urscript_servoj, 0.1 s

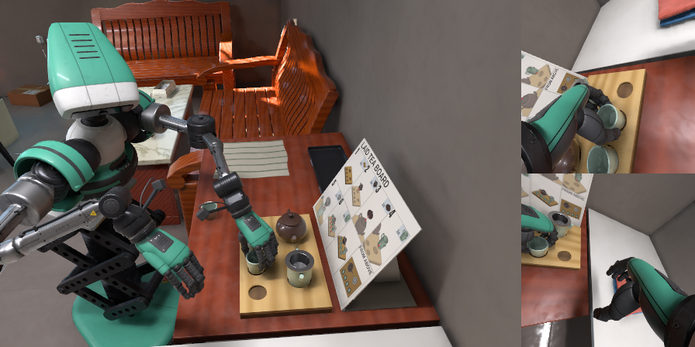R joints 67 87 -35 117 74 -78 43, 513 -380 183, 0 5 -100, 97 -22 -1, 74, tips 15 2 125, 21 91 126, 4 91 125, -12 92 121, -27 93 108. L joints 101 -8 -89 54 65 -59 34, 626 -191 62, 1 2 -100, -84 55 1, 46, tips 16 -15 125, 21 -75 126, 4 -77 126, -12 -70 122, -27 -72 109. Torso joints 152. Base. Camera 833 -862 803, -22 81 -55, 97 23 -4
servoj([1.1759, 1.5119, -0.6089, 2.0369, 1.2886, -1.3647, 0.7488]) # right
rq_move(59) # right
set_thumb([0.015, 0.002, 0.125]) # right
set_index([0.021, 0.091, 0.126]) # right
set_middle([0.004, 0.091, 0.125]) # right
set_ring([-0.012, 0.092, 0.121]) # right
set_little([-0.027, 0.093, 0.108]) # right
servoj([1.7604, -0.1435, -1.5452, 0.9394, 1.1382, -1.0255, 0.6015]) # left
rq_move(133) # left
set_thumb([0.016, -0.015, 0.125]) # left
set_index([0.021, -0.075, 0.126]) # left
set_middle([0.004, -0.077, 0.126]) # left
set_ring([-0.012, -0.070, 0.122]) # left
set_little([-0.027, -0.072, 0.109]) # left
set_torso([0.152])
set_base([0.000, 0.000, 0.0000])

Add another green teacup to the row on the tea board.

rq_move(60) # right
set_middle([0.004, 0.092, 0.125]) # right
set_ring([-0.012, 0.091, 0.121]) # right
servoj([1.7444, -0.1450, -1.5528, 0.9365, 1.1253, -1.0126, 0.6075]) # left
rq_move(142) # left
set_thumb([0.015, -0.018, 0.124]) # left
set_index([0.021, -0.074, 0.126]) # left
set_middle([0.004, -0.076, 0.125]) # left
